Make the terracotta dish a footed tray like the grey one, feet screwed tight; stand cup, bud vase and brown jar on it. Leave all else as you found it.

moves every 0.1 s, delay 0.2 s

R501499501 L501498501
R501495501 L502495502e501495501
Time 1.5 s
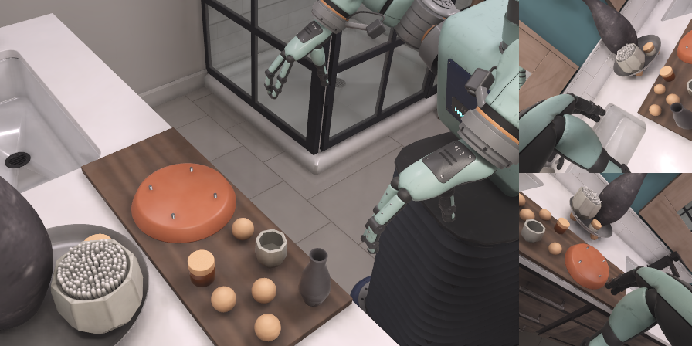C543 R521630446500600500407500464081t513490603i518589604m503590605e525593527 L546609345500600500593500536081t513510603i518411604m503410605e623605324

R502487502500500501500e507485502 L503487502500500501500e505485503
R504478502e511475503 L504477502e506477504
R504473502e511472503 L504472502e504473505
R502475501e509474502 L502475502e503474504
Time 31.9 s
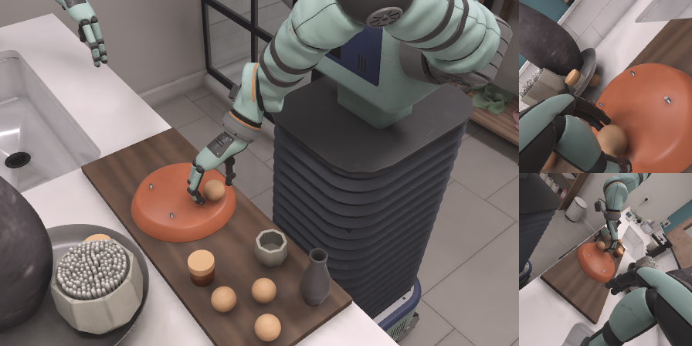C543 R423628473500600500556500417081t513490603i518589604m503590605e447583552 L485661412500600501567499574049t513492605i517430606m503430605e535560396

L500498501499464500500t500499500i501500500m500501500
L500498501500482501500t501489499i500507500m500505500
L500499500500495501500t500502500i500499500m500500501
hold
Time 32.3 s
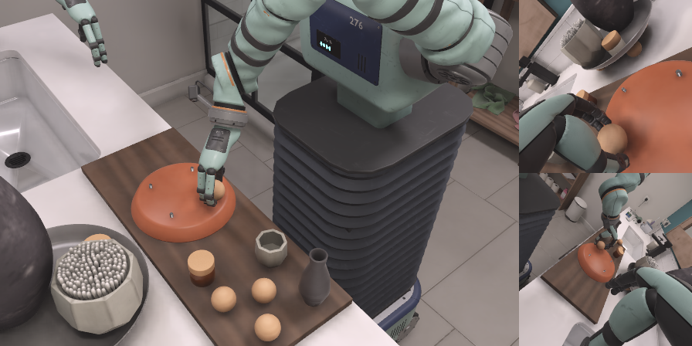C543 R423628474500600500556500417081t513490603i518589604m503590605e447583552 L485661413500600500522500598038t513485604i518435606m503434605e528559409

Lt499505500m500498500
Lt500496500i500505500m500505500
L500498500t500495500i500505500
Lt500495500i500505500m500505500
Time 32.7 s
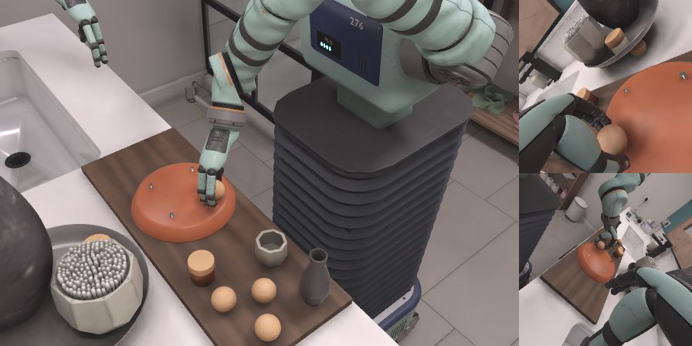C543 R423628473500600500556500417081t513490603i518589604m503590605e447583552 L484661413500600500522500598041t513488604i518434605m504433606e528559409

L501499499t500496500i500505500m500506500
Li500502500m500502500
Lt501483496i500510498m500505498
L501499500500505500500t503470490i500517494m500509496
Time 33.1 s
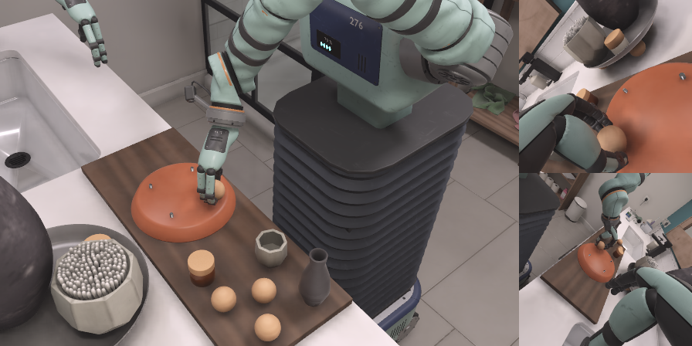C543 R423628474500600500556500417081t513490603i518589604m503590605e447583552 L484661412500600500522500598033t513485605i518439605m504439606e528559409

L501499500500516500500t503466487i499521493m500511496
L501499500500528500500t503466487i499522493m501513496
L502499501500541500500
L503499501500549500500t503469488i499520493m501512496
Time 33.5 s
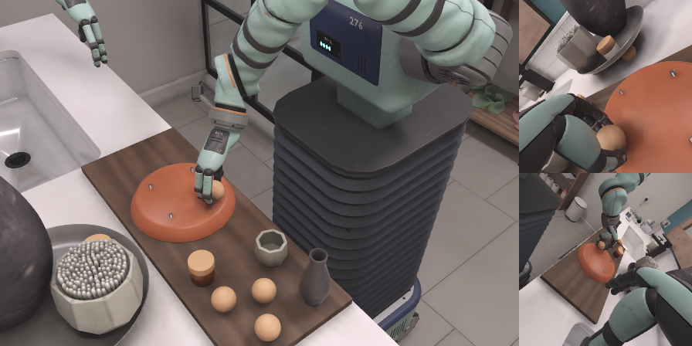C543 R423628474500600500556500417081t513490603i518589604m503590605e447583552 L484661413500600500544500590029t513482604i518440605m503439605e530559404

L502499501501552500500t502472490i498518494m501511496
L502499501501552500500t502476492i499516495m500510497
L503499501500552500500t501478494i499514497m501509498
L503499501500552500500t501479494i499513497m501508498e524503478
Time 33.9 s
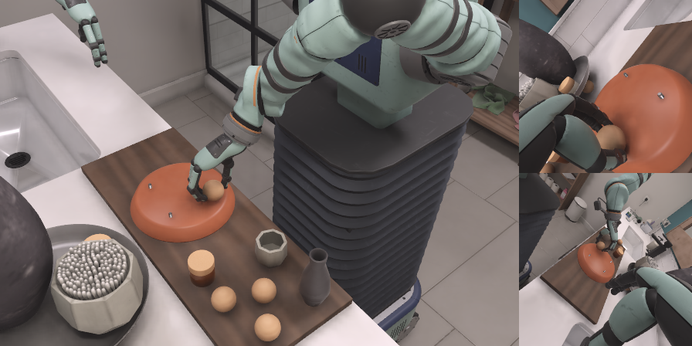C543 R423628473500600500556500417081t513490603i518589604m503590605e447583552 L484661413500600500594500533030t513482604i518440605m503439605e543564384

L502499501500552500500t501481495i499512497
L502499501500553500500t501482496m501508498
L502499501501552500500
L502499500501552500500t501479495i500513497e481499516
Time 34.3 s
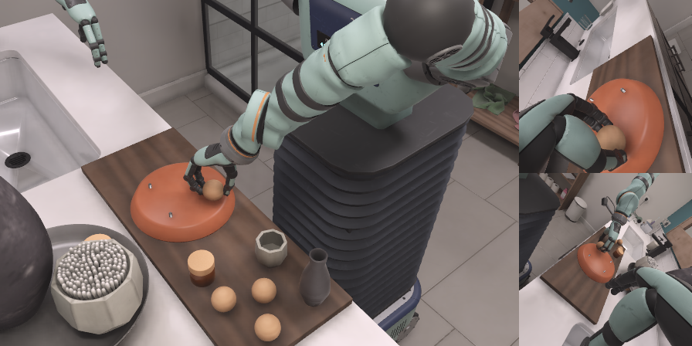C543 R423628473500600500556500417081t513490603i518589604m503590605e447583552 L485661413499600499584500446030t513483604i518440605m503439605e548562381

L502499500500552500500t501478494e482513505
L503499500500552499500e485526493
L503499500500552499500t501479494e485531491
L503499499499548500500t501487497i499507498m500505498
